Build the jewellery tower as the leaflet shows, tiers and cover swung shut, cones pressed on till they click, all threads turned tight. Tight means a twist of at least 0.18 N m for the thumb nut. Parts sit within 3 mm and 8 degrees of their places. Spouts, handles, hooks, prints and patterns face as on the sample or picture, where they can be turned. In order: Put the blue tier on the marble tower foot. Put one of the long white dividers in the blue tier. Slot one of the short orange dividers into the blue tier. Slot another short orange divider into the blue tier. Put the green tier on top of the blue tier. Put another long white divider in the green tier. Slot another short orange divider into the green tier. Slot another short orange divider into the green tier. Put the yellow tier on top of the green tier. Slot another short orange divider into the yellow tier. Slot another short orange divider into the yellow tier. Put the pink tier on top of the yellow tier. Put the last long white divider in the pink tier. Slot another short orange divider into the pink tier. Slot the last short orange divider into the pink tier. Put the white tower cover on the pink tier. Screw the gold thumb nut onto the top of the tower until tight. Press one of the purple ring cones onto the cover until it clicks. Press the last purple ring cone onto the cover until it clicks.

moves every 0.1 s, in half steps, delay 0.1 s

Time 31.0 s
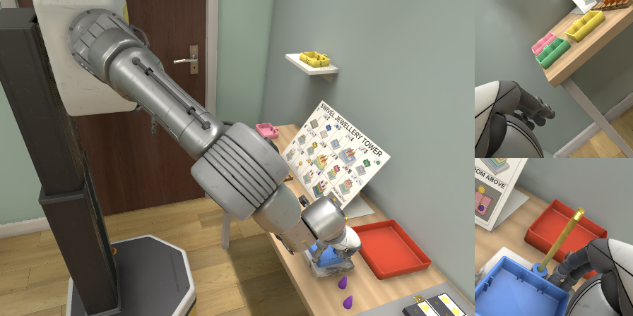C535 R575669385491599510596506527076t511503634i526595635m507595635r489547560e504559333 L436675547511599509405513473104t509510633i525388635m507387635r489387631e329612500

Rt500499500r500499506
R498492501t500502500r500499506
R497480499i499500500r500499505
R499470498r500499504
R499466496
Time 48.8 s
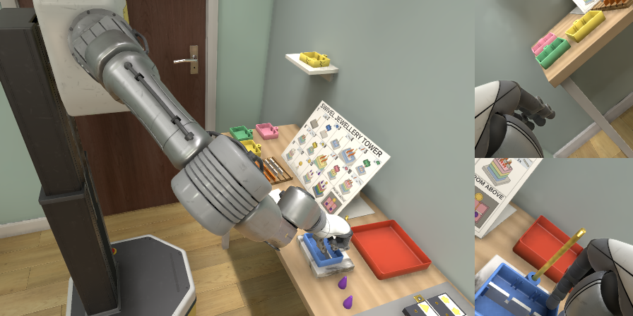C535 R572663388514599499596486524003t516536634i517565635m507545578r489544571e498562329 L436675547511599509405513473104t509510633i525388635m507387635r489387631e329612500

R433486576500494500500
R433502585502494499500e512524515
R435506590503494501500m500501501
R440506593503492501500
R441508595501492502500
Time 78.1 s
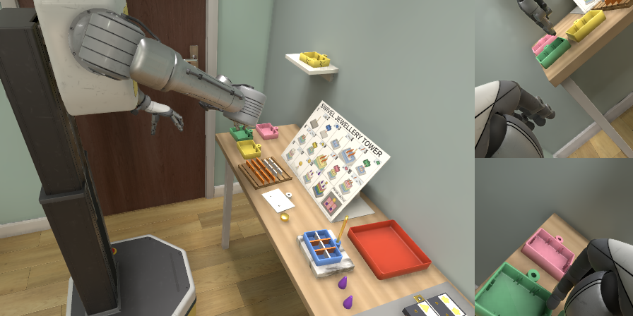C535 R517665546500600500592500538003t516537634i517565635m507547580r489544571e512593450 L435675548511599509405513473104t509510633i525388635m507387635r489387631e329612500

R500498494
hold
hold
R499498498
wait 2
Rt499496501i500506502m500500504
Rt497483502i500520503m499502519
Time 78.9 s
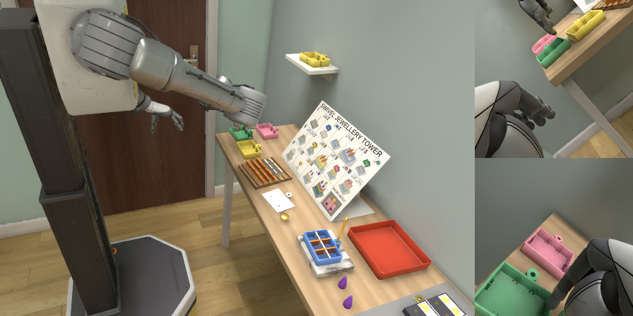C535 R517665545500600500592500538003t516537634i517565635m507547580r489544571e512593450 L435675548511599509405513473104t509510633i525388635m507387635r489387631e329612500

Rt494467501i503533502m498523543
Rt494460498i505535499m499548549
Rt495469497i505527497m499561534
Ri506516497m502539512
Rm502523500
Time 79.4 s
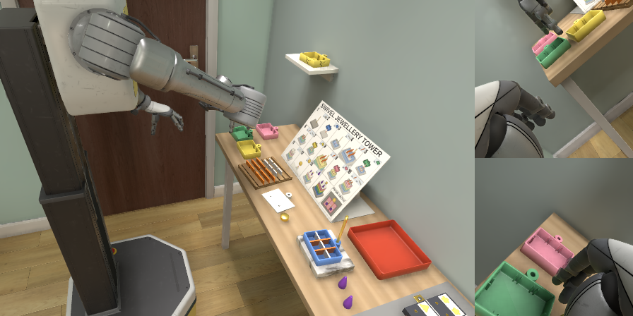C535 R517665545500600500592500538086t510496635i521606637m505590635r489544571e512593450 L435675548511599509405513473104t509510633i525388635m507387635r489387631e329612500

Ri503503499m502508499
R499500498t500501500i501499500m500498500
R510508503t501504500i501494500
R520518507t501507500i500493500
R519530505t501506500i500494500m500495500
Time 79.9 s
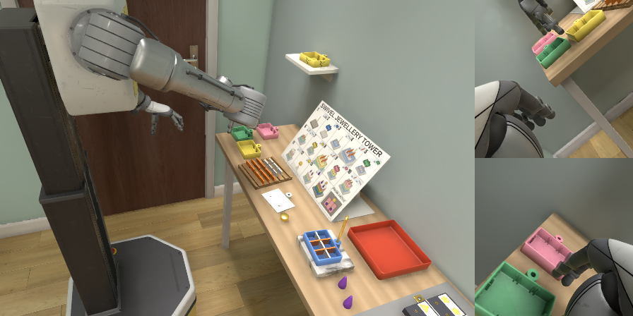C535 R518666545500600500592500538100t509492633i525610635m507607635r489544571e512593450 L435675548511599509405513473104t509510633i525388635m507387635r489387631e329612500

R514538503500498500500t501506500i500494500m500495500
R506538500t500506501i500496501m500497500
R499534498t501516501i500491501m500493500r500500498e486510508
R499522496t500501500i500499500m500499500r500500501
Rr500500501
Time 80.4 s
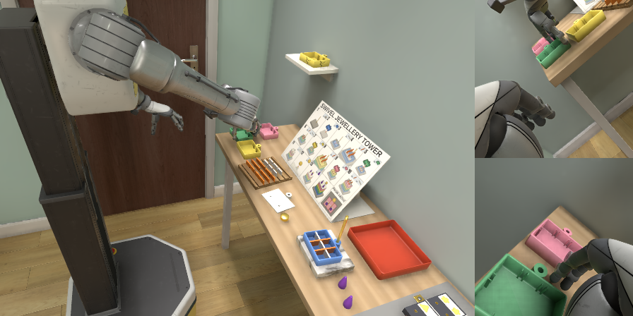C535 R521675547499600499592501539080t511504634i525600636m506600635r489544571e508597452 L435675548511599509405513473104t509510633i525388635m507387635r489387631e329612500

hold
hold
Rt500502500i500498500m500499500
Rt501506500i500495500m500495500
Ri500495500
Rt501506500i500495500m500495500
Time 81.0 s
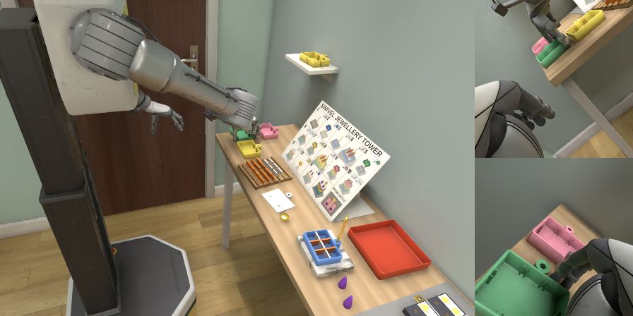C535 R521676547500600500592501539078t511504634i525598635m506599635r489544572e507597452 L435675548511599509405513473104t509510633i525388635m507387635r489387631e329612500

Rt501505500i500495500m500495500
Rt500501500i500499500m500495500
Rt500508500i500497500m500497499r500500499
Rt501517500i499493500m500494499r500500497
R499496498t502525498i499489500m500491499
R499478498t501523498m500490499r500500497
R499456498t501523498i499487500m500488499r500500497
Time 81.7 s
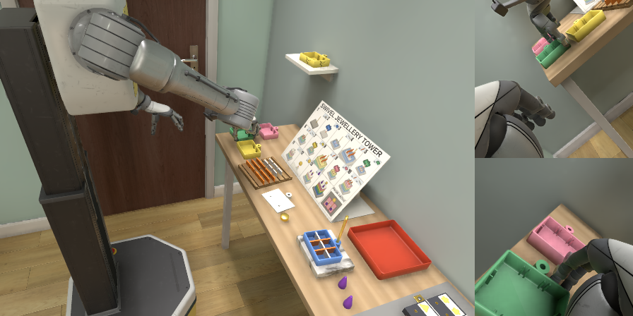C535 R521676547500600500592501539069t512509634i525594635m506595635r489544569e507597452 L435675548511599509405513473104t509510633i525388635m507387635r489387631e329612500

R500434489t501522498r500500497
R503420475t501523498r500500497e542466475
R510434444500502500500t501523498r500500497e551470450
R519460413t501523498r500501497e551484422
R524478393500502500500t501523497r500501497e548492405
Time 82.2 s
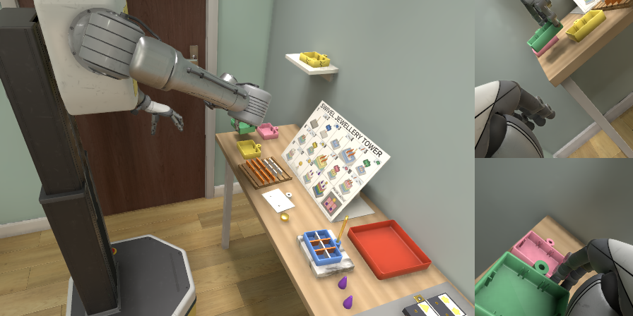C535 R522661541500600500592500539069t512509634i525594636m507594635r489544565e516590446 L435675548511599509405513473104t509510633i525388635m507387635r489387631e329612500

R525480389500502500500t501523497r500501497e543490401
R523482390500504500500t501523497r500501498e535488400
R522482392t501523498e529486400
R522484392499502503500t501523498r500502499e524484398
R523484390499502503500t501523498e519480396
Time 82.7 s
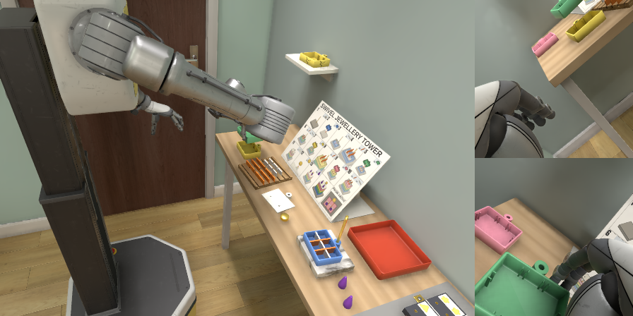C535 R529656514501600501593499536069t512509634i525594636m507594635r489545561e527588419 L435675548511599509405513473104t509510633i525388635m507387635r489387631e329612500

R525482389t501523498e514476393
R523482390498502501500t501524498e508474396
R523484390498504501500t501524498e502470396
R522482392t501524498e496466394
R522482392500502500500t501524498e490462394
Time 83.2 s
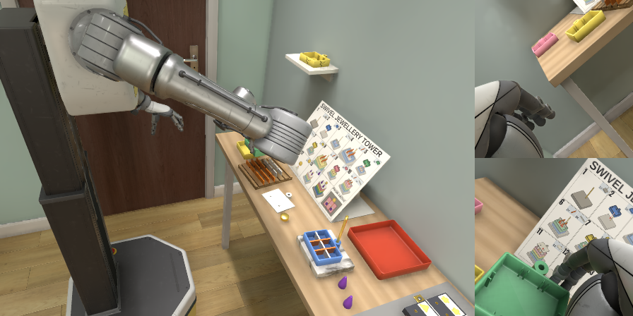C535 R535651485500600501594500534069t512509634i525594636m507594635r489547560e530581391 L435675547511599509405513473104t509510633i525388635m507387635r489387631e329612500

R522484392501502502500t501524498e484458394
R522482394501504502500t501524498e476458397
R522480394t501524497e471452400
R522480394500502500500t501524497e466446404
R522482394500502500500t501524497e459446409
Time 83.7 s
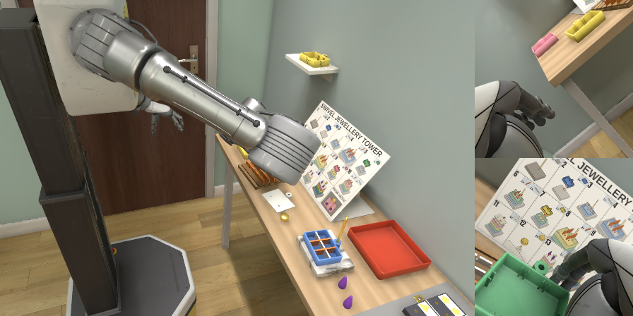C535 R541647456499600501595500532069t512509634i525594636m507594635r489547560e524570363 L436675547511599509405513473104t509510633i525388635m507387635r489387631e329612500

R522482394500504500500t501523498e455444414
R522480394t501523498
R521480395500502500500t501523498
R521482395t501523498
R522482394500504500500t501524498
